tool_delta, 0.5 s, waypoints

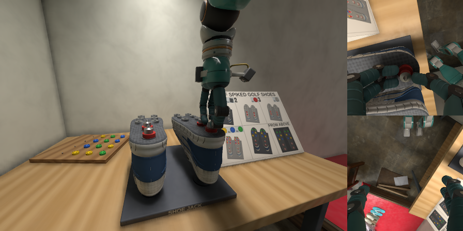R 325 -87 12, 0 100 0, -69 0 72, 126, tips 0 -75 146, 12 74 147, -12 74 147. L 90 77 264, 0 100 0, -5 0 -100, 19, tips 0 19 129, 12 -18 131, -12 -17 131. Base. Head 46 11. Camera 259, 0 19 98, 100 0 0

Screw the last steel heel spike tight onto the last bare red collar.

R500500500 L499500500500500501492t500499501i500505500m500505500 B500500500
